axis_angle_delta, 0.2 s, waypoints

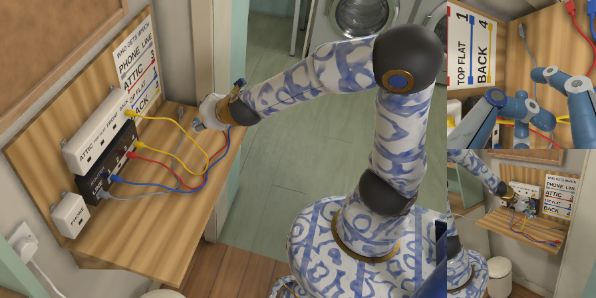R 523 -135 146, 60 -48 -64, -50 40 -77, 31, tips 0 28 102, 19 10 147, -18 10 147. Base. Camera 223 568 827, 22 -65 -73, -95 -33 0

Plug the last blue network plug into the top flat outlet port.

position: -2.6 -2.6 -2.1; rotation: -0.01 0.03 -1.00 14.5; gripper: 3.0; thumb: 0.0 0.0 -0.1; middle: 0.0 0.0 0.0
